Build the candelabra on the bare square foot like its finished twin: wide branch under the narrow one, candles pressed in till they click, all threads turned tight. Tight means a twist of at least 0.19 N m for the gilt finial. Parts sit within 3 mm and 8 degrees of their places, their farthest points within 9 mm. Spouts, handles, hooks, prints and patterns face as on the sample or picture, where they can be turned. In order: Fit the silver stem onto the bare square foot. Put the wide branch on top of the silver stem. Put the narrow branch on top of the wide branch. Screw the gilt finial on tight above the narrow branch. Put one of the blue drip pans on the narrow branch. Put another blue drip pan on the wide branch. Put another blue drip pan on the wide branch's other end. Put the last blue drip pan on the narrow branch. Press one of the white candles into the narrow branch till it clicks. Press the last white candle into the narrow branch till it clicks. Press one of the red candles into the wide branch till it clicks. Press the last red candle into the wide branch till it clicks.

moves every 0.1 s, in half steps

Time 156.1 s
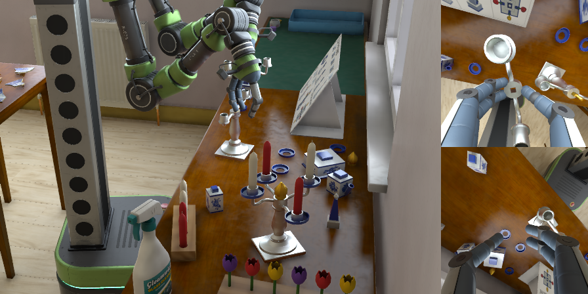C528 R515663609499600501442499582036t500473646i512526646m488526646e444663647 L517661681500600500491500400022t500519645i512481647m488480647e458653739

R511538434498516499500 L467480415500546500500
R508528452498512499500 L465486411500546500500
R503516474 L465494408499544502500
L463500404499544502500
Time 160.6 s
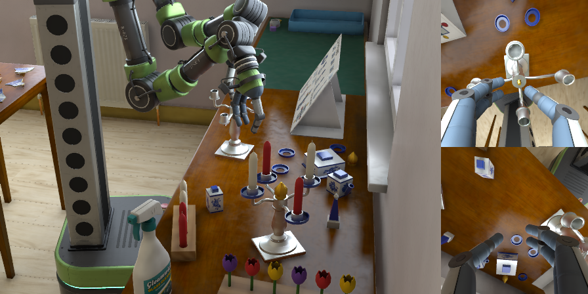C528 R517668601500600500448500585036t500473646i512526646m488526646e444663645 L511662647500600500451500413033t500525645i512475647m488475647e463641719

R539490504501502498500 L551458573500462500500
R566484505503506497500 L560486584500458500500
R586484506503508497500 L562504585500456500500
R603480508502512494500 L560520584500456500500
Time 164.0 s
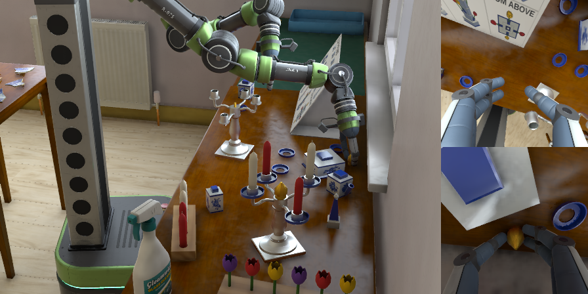C528 R594707626520598501494500600024t500480646i512521646m488521646e497633648 L535669679500600500506500400034t500526645i512475647m488475647e465649737

Ri500499500m500499500
Rt500506498i500497499m500497499
R497496503t500510496i500494498m500493498
R490496512t500512495i500492497m500492497
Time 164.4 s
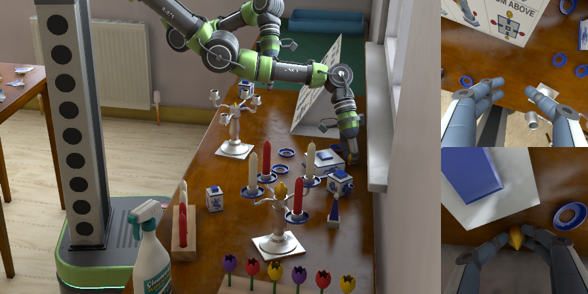C528 R594707626521598501494500600019t500483645i512519646m488520646e497633648 L535669679500600500506500400034t500526645i512475647m488475647e465649737

R482496522t500512496i500490497m500490497
R477496525t500511496
R478496523t500508497i500493498m500493498
R484496516t500503499i500498499m500498499
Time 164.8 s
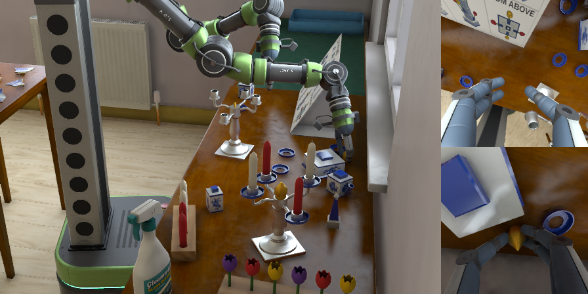C528 R591707630521598501494500600018t500483644i512519646m488519646e493638650 L535669679500600500506500400034t500526645i512475647m488475647e465649737

Rt500499500i500501500m500501500
Rt500498500i500502500m500502500
Rt500497500i500503500m500503500
Rt500496500i500504500m500504500
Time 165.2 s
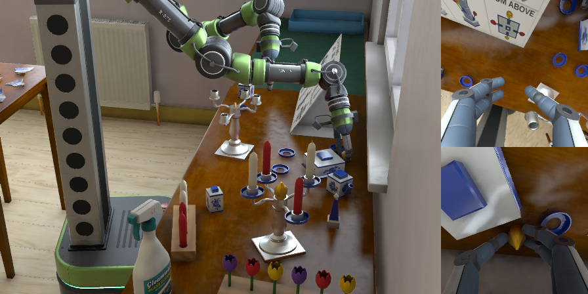C528 R590707630521598501494500600024t500480645i512521646m488522646e492639651 L535669679500600500506500400034t500526645i512475647m488475647e465649737

Rt500493500i500506500m500506500
hold
Rt500495500i500502500m500502500
hold
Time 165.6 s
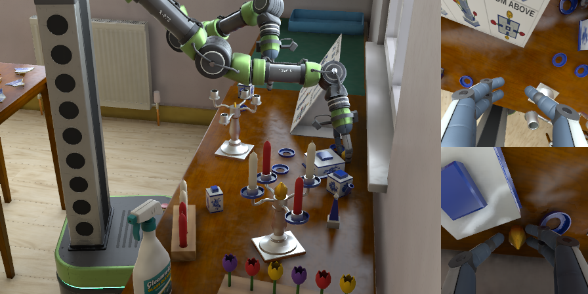C528 R590707630521598501494500600036t500473645i512526646m488527646e492639651 L535669679500600500506500400034t500526645i512475647m488475647e465649737

hold
hold
R493480502
R490460502t500500501
R487442500499498502500
